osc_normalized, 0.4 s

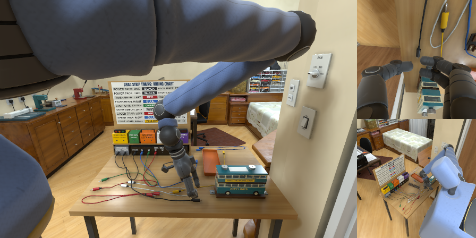R 430 -507 63, -2 -36 -93, 100 -6 0, 13, tips 0 -19 158, 15 17 160, -15 18 160. Base. Camera -121 -425 556, 95 -4 -31, -5 -100 -2

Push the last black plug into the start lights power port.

[0.009, 0.017, -0.075, 0.140, 0.004, 0.013, 0.82, 0.000, 0.000, 0.000, 0.000, 0.000, 0.000, 0.000, 0.000, 0.000, 0.000, 0.000, 0.000]
